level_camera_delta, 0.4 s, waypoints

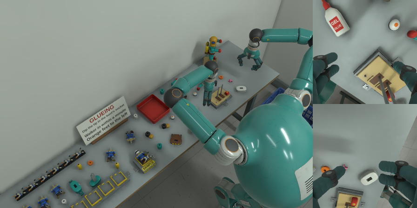R 493 1359 1291, 2 100 -1, 86 -2 -52, 54, tips 0 -42 142, 12 29 131, -12 29 131. L 240 1400 1109, 1 100 0, 15 0 99, 95, tips 0 58 146, 12 -54 147, -12 -53 147. Base. Camera 1475, -3 80 60, 100 3 0

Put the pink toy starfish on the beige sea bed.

R450532495500413501477t500515488i500491500m500491500 L399500463500563500474t500489500i500519500m500517500 B500500500
